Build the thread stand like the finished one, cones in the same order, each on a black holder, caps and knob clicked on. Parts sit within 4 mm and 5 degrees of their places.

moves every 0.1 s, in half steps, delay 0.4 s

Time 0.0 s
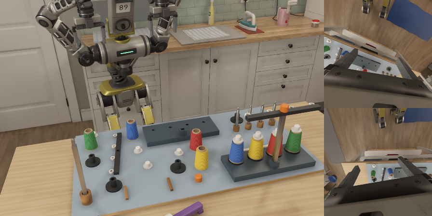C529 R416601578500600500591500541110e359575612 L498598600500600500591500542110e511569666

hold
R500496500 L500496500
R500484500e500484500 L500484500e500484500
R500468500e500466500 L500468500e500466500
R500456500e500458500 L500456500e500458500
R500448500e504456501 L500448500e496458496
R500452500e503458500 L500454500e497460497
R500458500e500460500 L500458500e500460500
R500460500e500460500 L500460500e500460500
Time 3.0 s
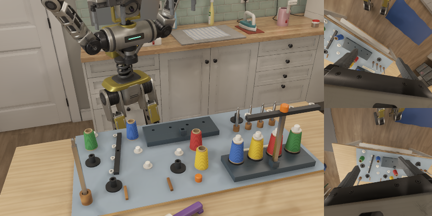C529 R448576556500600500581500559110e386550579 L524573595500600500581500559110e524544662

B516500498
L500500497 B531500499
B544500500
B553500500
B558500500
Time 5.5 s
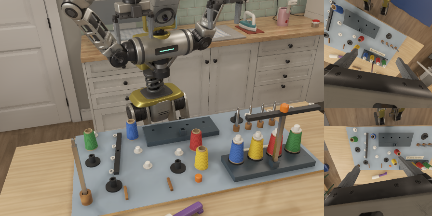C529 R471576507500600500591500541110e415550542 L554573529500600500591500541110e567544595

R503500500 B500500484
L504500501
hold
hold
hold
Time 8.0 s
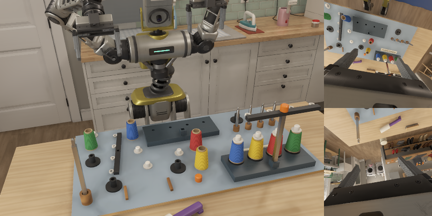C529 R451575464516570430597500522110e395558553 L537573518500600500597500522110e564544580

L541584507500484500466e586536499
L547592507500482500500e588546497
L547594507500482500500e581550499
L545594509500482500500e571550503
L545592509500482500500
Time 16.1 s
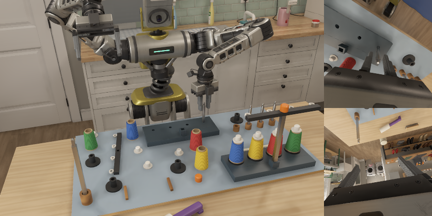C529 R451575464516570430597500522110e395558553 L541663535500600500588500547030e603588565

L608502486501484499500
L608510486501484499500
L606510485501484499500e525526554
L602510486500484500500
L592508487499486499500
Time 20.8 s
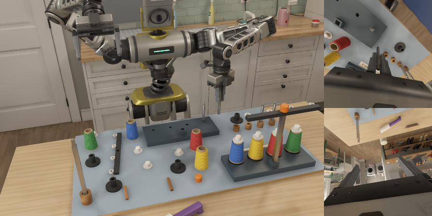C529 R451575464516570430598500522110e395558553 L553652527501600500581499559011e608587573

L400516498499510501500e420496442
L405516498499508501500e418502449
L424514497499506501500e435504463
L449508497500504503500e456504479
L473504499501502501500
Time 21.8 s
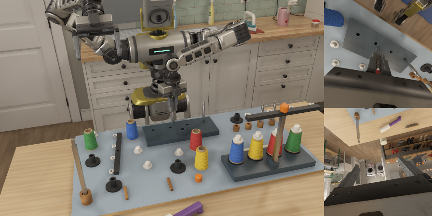C529 R451575464516570430598500522110e395558553 L506661526500600500588500547011e573585543

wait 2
L489510503
L480522503499500499500
L484532501
L494536500
L500532500
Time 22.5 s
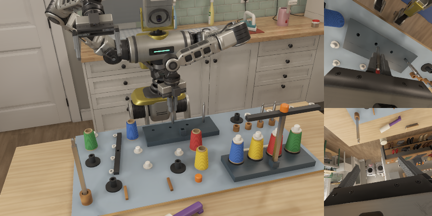C529 R451575464516570430597500522110e395558553 L505661526500600500588500547011e573585543

L500524500
L499512501
L500504500
hold
hold
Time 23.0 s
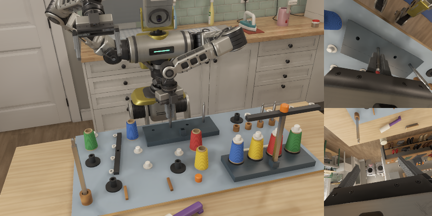C529 R451575464516570430597500522110e395558553 L503669526501600499588500547011e569589540

L501502501500500500519
hold
hold
hold
hold
hold
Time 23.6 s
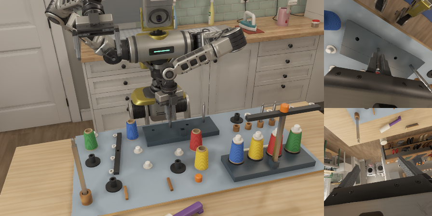C529 R451575464516570430597500522110e395558553 L503670526500600499588500547013e569589539

L499478499
L499452499
L500424500
L506410500
L523424500500498500500
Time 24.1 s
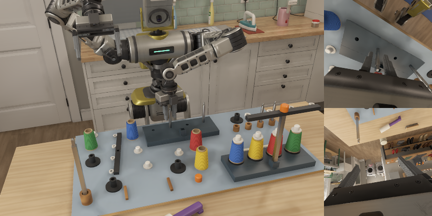C529 R451575464516570430597500522110e395558553 L503670526501600499588500547030e569590539

L544448502500496500500e542472531
L572476504500494500500e565486540
L596496506500492500500e583504547
L607504506501492499500e590514554
L607504506501492499500e585516560
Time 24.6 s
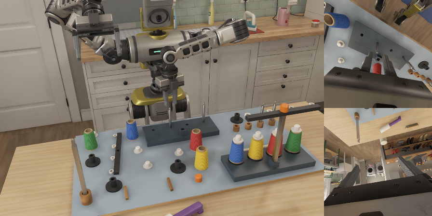C529 R450575464516569430597500522110e395558553 L505652526500600499588500547030e573581544

L606504504500492500500e578518567
L606504504500492500500
L607504506501492499500
L607504506501492499500
L606506504500492500500
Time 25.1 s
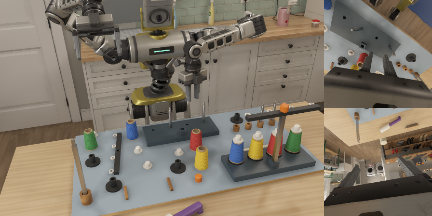C529 R451575464516570430597500522110e395558553 L530649528500600499584500553030e594582558

L606506504500492500500e539528574
L607504506501492499500e531526568
L606502504500492497500e525528562
L606504504501492499500e520528557
L606504504500492500500e514526551
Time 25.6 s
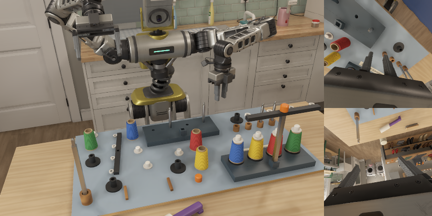C529 R451575464516570430597500522110e395558553 L560650529499600499580501560030e612591579

L598504504500494500500
L586504504500494497500
L562502503
L538502502500496500500
L517500500500498500500
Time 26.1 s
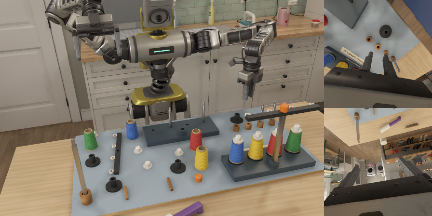C529 R451575464516570430597500522110e395558553 L589651531499600500575500566030e619598597

L506500500
hold
hold
hold
L499516499500500500506
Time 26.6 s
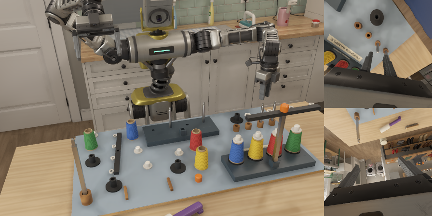C529 R451575464516570430597500522110e395558553 L604652532499600500573500568030e620602602

L499534499
L499556499
L499570499
L500564500
L500550500
L500534500
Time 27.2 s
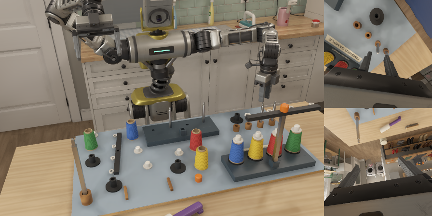C529 R451575464516570430597500522110e395558553 L604656532500600500573500568036e620602602

L500524500
hold
hold
L500500500
hold
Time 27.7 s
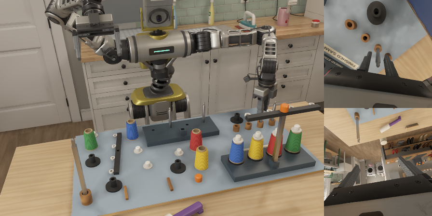C529 R451575464516570430597500522110e395558553 L604671532500600500573500568036e620605601

L500500500500500500464
hold
hold
hold
L500496500
L500478500e499486501
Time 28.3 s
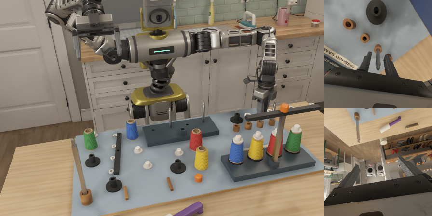C529 R451575464516570430597500522110e395558553 L604672532500600500573500568030e620606601

L500452500e499482504
L500424500
L499406499
L493410496
L480430491500502500500
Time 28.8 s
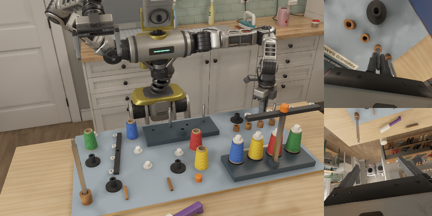C529 R451575464516570430597500522110e395558553 L604670532500600500573500568011e620605601

L455462480500504500500
L428492467500506500500
L411510459500508500500
L404518457500510500500e476472428
L400520464500510500500e472472429
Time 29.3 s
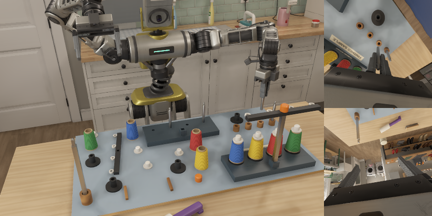C529 R451575464516570430597500522110e395558553 L602648531500600500574500568011e620600601

L398520474499510501500e469480432
L397520487499510501500e469486438
L395520500499510501500e466488441
R500500500 L395520511501510501500e463488443
L398520520501510501500e459488445
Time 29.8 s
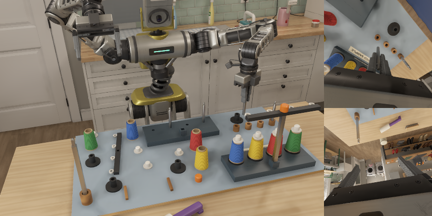C529 R451575464516570430598500522110e395558553 L579650521501600500579499562011e614593583

L398520528500510500500
L401518534499508501500
L409516537499508501500
L421516534501508501500
L442512524501506501500
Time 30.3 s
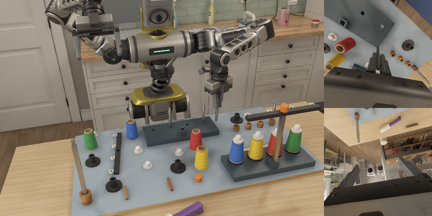C529 R451575464516570430598500522110e395558553 L550656521500600501584499554011e604589566

L465506515
L484502507
hold
hold
hold
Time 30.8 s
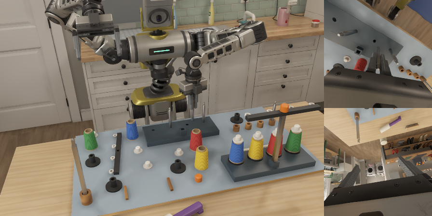C529 R451575464516570430598500522110e395558553 L527660529500600500588500548011e592588553

hold
hold
L500500500
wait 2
L489510500
L479520501499502499500
L484530501e482504484
L494534500
L499532501
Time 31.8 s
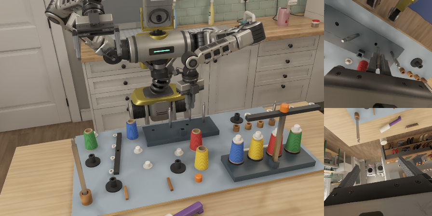C529 R451575464516570430597500522110e395558553 L525661530500600500588500547011e591588552

L501528501
L500516500
L500504500
hold
hold
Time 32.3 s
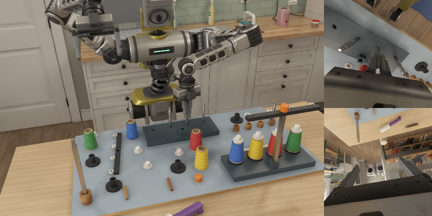C529 R451575464516570430597500522110e395558553 L522668531501600500588499547011e587590548

L500502500500500500519
hold
hold
hold
hold
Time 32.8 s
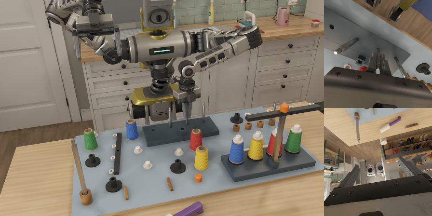C529 R451575464516570430597500522110e395558553 L522670531501600500588499547016e587591548

hold
L500478500
L500454500
L500428500
L503414500
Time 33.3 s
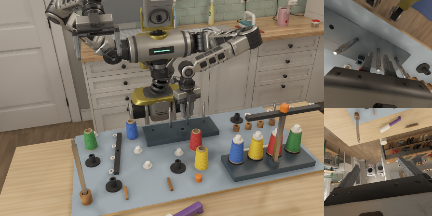C529 R451575464516570430597500522110e395558553 L522670531501600500588499547030e587591548

L517424500e520464531
L538444502e532476538
L568472503e554498551
L591494503e568514562
L600502504
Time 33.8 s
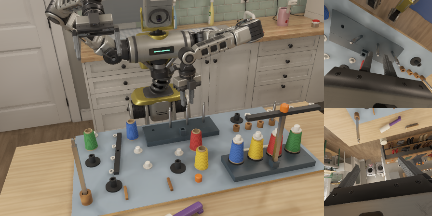C529 R451575464516570430597500522110e395558553 L522654531501600499588500547030e589585552

L603504504
L603506504
L603506504
L603504504
L603504504e532528572
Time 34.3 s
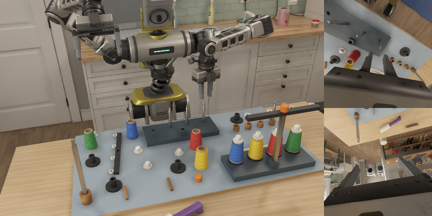C529 R451575464516570430597500522110e395558553 L544649532500600499588500547030e603585567

L603504504500498500500e525526571
L602504503e520530562
L603504504501500499500e514528554
L605504503e510522547
L602504503
